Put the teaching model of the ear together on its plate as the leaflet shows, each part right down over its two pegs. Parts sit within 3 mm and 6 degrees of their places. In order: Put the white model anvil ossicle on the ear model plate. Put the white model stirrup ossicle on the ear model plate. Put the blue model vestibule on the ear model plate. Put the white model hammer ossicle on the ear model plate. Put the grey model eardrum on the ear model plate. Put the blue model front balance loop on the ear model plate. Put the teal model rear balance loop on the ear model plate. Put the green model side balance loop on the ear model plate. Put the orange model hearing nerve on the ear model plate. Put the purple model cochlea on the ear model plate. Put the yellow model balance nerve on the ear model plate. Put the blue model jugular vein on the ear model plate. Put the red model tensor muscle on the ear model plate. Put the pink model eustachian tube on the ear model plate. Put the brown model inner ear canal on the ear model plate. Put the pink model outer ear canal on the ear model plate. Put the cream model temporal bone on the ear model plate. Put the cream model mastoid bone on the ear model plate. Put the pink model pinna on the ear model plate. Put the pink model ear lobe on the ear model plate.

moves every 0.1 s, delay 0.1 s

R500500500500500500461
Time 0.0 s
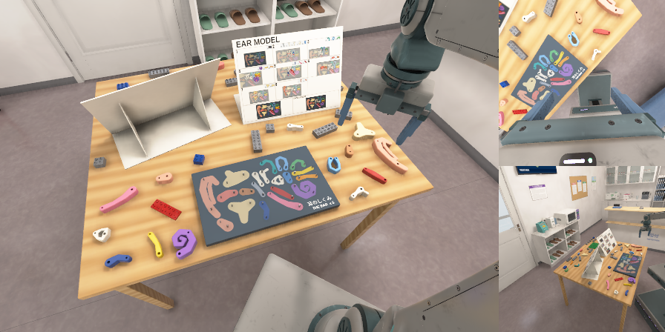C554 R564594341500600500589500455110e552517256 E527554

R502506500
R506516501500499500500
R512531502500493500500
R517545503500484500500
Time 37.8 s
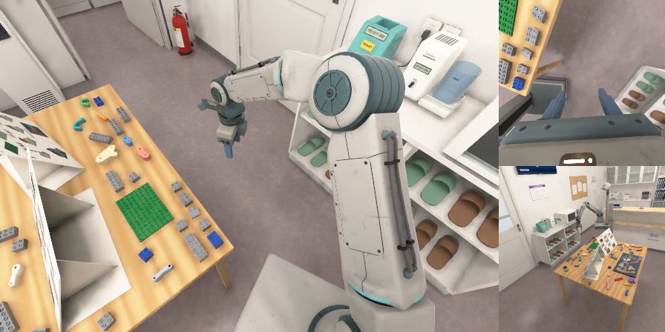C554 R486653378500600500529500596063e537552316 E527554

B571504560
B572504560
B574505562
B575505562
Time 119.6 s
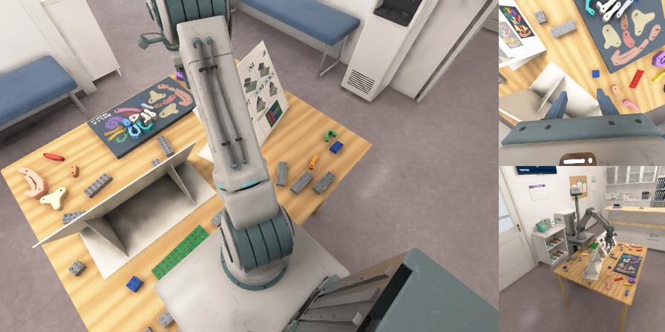C558 R450633419505600503472499596056e481540344 E456558

R558475500500532498500
R561484499499532498500
R562495497499532497500e512495497
R562506496499532497500e510499501
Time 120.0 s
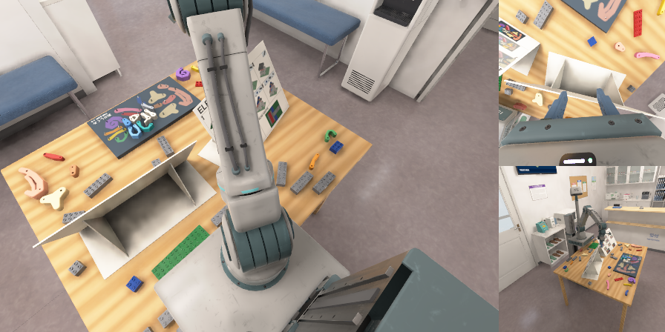C558 R475621419508600499521499598056e488534339 E456558

R560516495499531498500
R558524495499531498500
R556529494498532498500
R555531493498532499500
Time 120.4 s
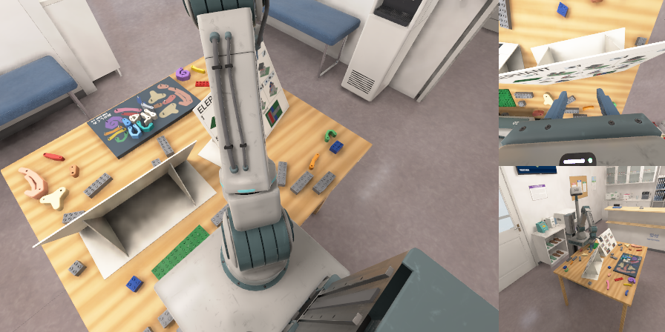C558 R501627418509599493564499577056e493535341 E456558

R554532493498532499500
R554532494499532499500
R553532494498532499500
R553531494498531499500
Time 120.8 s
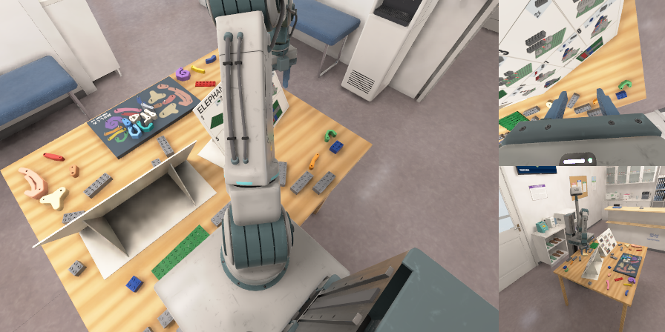C558 R525641415506599486592500538056e501541350 E456558

R553532494498531499500
R553532494498531500500
R553532495499530500500
R553532495499526500500
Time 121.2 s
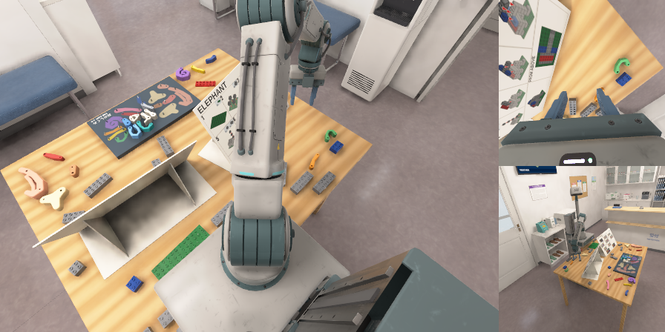C558 R548655413498598481600500491056e512552359 E456558

R552532494499521500500
R552532494499517500500
R548533495500512500500
R538535497500507500500
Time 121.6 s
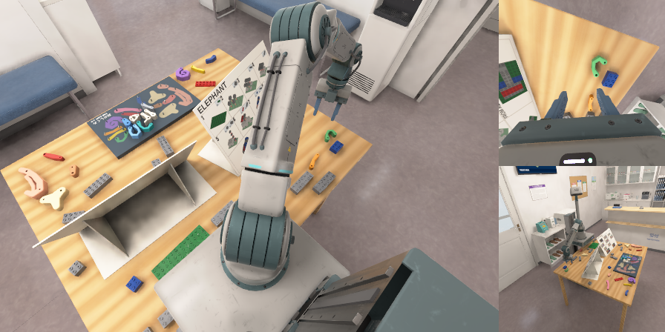C558 R571669411492598481591500458056e527567366 E456558

R525532498500504500500
R512526499
R504516499
R501507500
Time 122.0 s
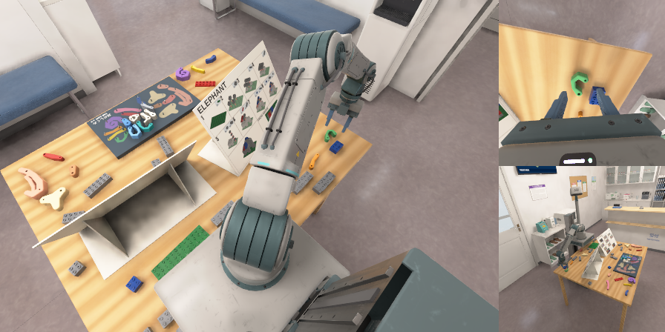C558 R583683410490598481587500451056e537579368 E456558

hold
hold
hold
hold
R498505502
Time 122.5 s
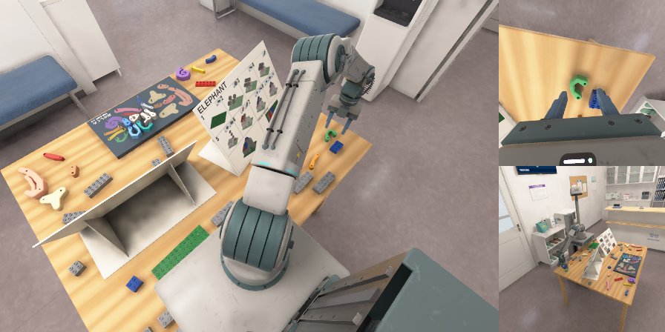C558 R584685411490598482587500452056e538580368 E456558

R497511504
R497517503
R498519501
R499515500
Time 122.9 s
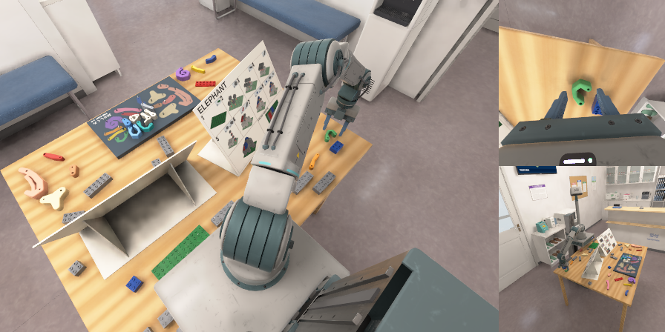C558 R583690412490598482588500452056e538584369 E456558

R500510500500500500474
hold
R500501500
hold
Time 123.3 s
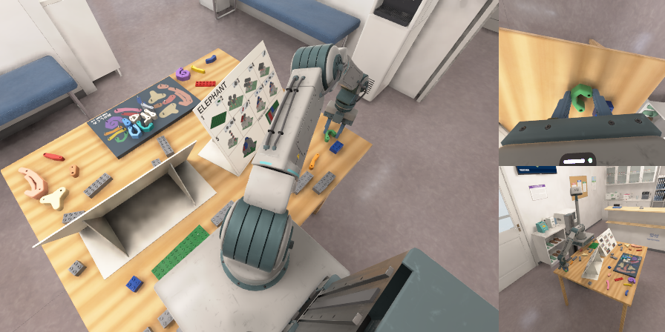C558 R583694412490598482588500452040e539587370 E456558

R500498500
R500488500
R499475500
R496464499500499500500
R491458498500498500500e485470495
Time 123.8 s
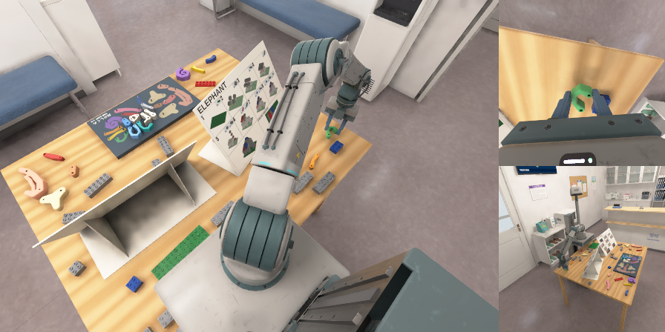C558 R582687412490598482588500452040e538583369 E456558

R476457495500496500500
R460459491500492500500
R450463489499488500500
R446468488499484500500
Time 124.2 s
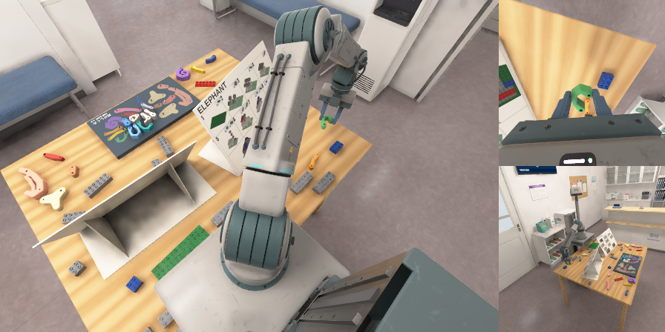C558 R570669409492598482592500460040e528566366 E456558

R445471488499480500500
R445471487500477501500
R445471487500474501500
R445471488499471500500
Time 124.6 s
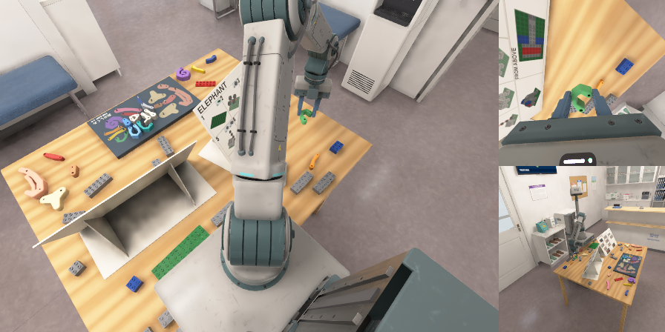C558 R546656403498598480600500490040e511549356 E456558

R445471489499470500500
R445471488499471500500
R445472488499471500500
R445472489500471500500
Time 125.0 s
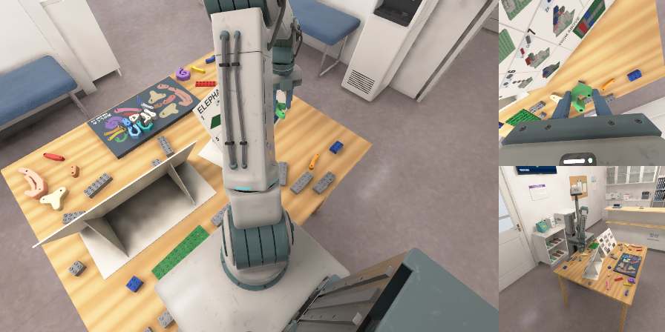C558 R522643397508598481594499534040e499535343 E456558

R445471489500470501500
R446471489499470501500
R446472489499471500500
R444472490500471500500
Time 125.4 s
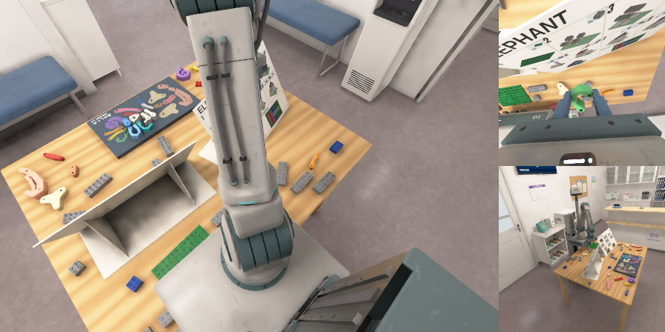C558 R499631392515598486569500572040e492527328 E456558

R443473490500471500500
R442476491499471500500
R440484494499471500500
R438491496500471501500
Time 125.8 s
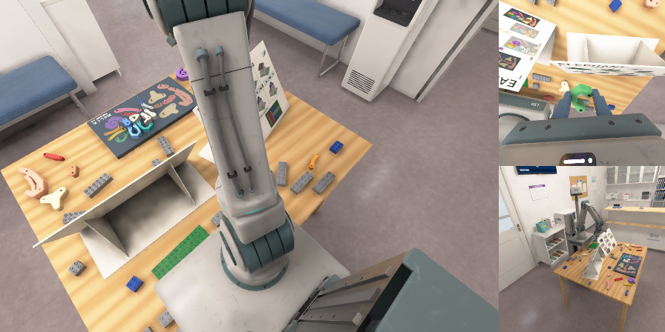C558 R474620388520598493532500595040e488523318 E456558

R437501499500471501500
R438510502500470500500
R440520506500470500500
R443527508500471501500
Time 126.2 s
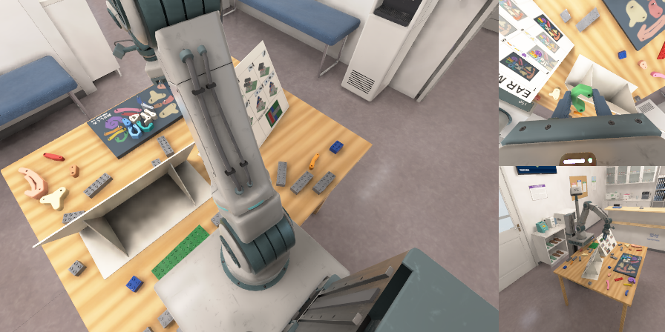C558 R447621387521598503487500599040e480525319 E456558

R446533510500471501500
R448537511500471501500
R448539511500471500500
R449539511501471500500
